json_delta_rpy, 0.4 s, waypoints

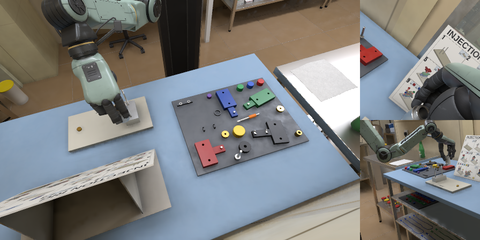R 666 -8 159, 0 1 -100, 83 56 1, 24, tips 20 33 149, 31 76 150, 8 77 150, -14 51 67. Base. Camera 936 246 600, -51 -14 -85, -20 98 -4

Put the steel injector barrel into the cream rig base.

{"arm": {"position": {"x": 18.6, "y": -155.2, "z": -14.3}, "rotation": {"roll": -0.5, "pitch": 0.0, "yaw": 22.6}, "grip": 0.08, "thumb": {"thumb_x": 0.9, "thumb_y": 14.5, "thumb_z": -3.8}, "index": {"index_x": -1.2, "index_y": -8.0, "index_z": -2.2}, "middle": {"middle_x": -0.8, "middle_y": -8.3, "middle_z": -2.9}, "ring": {"ring_x": 0.0, "ring_y": -0.4, "ring_z": 0.2}}}
